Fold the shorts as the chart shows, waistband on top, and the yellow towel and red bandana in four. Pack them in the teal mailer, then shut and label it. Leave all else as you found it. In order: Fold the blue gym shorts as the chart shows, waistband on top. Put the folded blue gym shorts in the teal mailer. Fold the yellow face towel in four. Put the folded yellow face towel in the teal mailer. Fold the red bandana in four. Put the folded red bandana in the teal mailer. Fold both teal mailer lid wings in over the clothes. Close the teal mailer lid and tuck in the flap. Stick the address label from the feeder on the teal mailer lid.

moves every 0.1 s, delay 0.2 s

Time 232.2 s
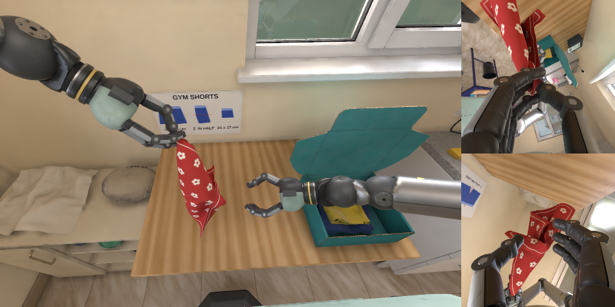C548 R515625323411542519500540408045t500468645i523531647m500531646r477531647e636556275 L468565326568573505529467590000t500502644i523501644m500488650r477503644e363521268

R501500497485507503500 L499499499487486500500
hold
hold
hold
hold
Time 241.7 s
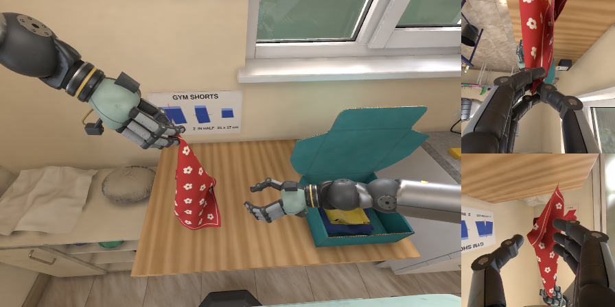C548 R516626321411542518480500402045t500468645i523531647m500531646r477531647e637557273 L467565327566575504493501600000t500502644i523501644m500488650r477503644e363521269

R501490499482506503500i500499500m500499500 L497499502525530504500
R501491499482505503500t500505499i500497499m500497499r500497499 L497498501525530504500
R502491499482505503500t500502500i500497500m500498500r500498500 L497499501526530504500e504491500
R502491498483506503500t500502500i500498500m500499500r500498500 L497499501526530504500
R501491498483506503500t500505499i500497500m500497500r500497500 L497499501526531504500
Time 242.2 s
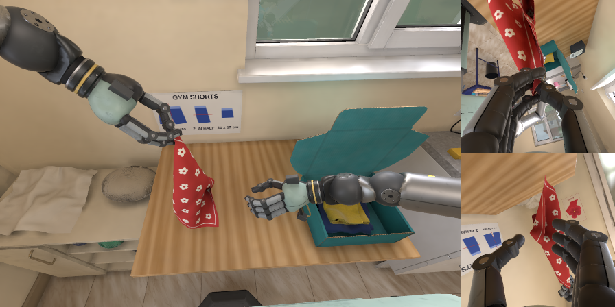C548 R516622321411543514472471408040t500471645i523529646m500529646r477528647e637556272 L466565328564577503540464584000t500502644i523501644m500488650r477503644e365519270

R501491498482506503500t500502500i500498500m500498500r500498500 L497499501525530503500
R501491499480507502500i500499500m500499500 L497499501523528502500e503494499
R501491499479509502500t500504500i500497500m500498500r500497500 L497499501522528502500
R501491498478511502500t500500501i500499500r500499500 L497499501522527502500
R501491498478511501500t500502500i500499500m500499500r500498500e502495497 L497500501521527501500
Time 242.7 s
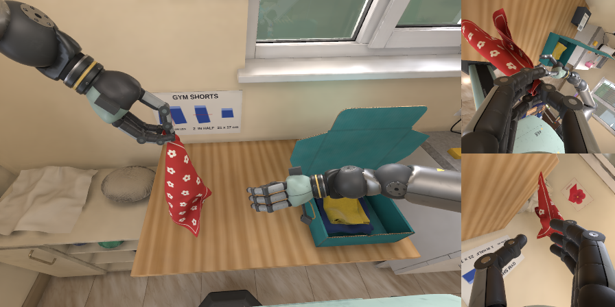C548 R517617321410543511463440429035t500473644i523526646m500527646r477526647e638554270 L464565329561579503576440526000t500502644i523501644m500488650r477503644e366515269

R501491498478510502500t500499500m500499500r500499500e501494499 L498500500521527501500
R501491499478511502500i500499500 L498499501521526502500
R501492499478511501500t500502500 L497499501521526502500
R501492499478510502500t500505499i500498500m500498500r500498500 L497499500521527501500e501495498
R501491498478511502500t500501500r500499500 L498499500521527501500
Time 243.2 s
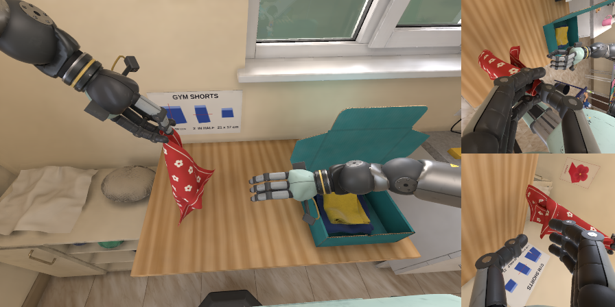C548 R518612320411544511454416469033t500475645i523524646m500525646r477524647e639552268 L463565331561579504574445462000t500502644i523501644m500488650r477503644e367513269

R501492498479510501500t500502500m500499500r500498500 L498499500520525501500
R500495498487506501500t500498500r500501500 L498500500512515501500
Rr500501500
Rr500501500 L500499499501501500500
hold
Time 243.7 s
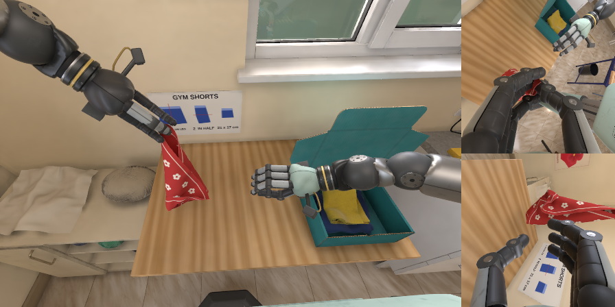C548 R518609320412546511455411506029t500477644i523523646m500524646r477522647e639552267 L462565331561579504551464422000t500502644i523501644m500488650r477503644e367512268

hold
hold
hold
hold
hold
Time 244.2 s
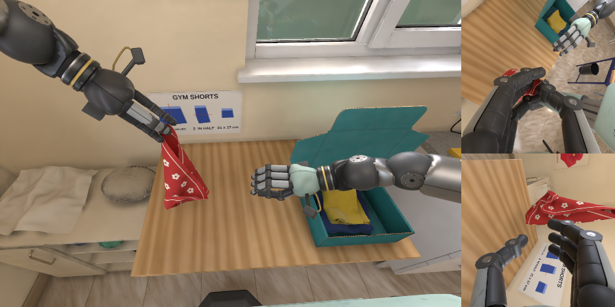C548 R518609320412545511455411506031t500475644i523523646m500524646r477523647e639552267 L462565331561579504551464422000t500502644i523501644m500488650r477503644e367512268

hold
hold
hold
hold
hold
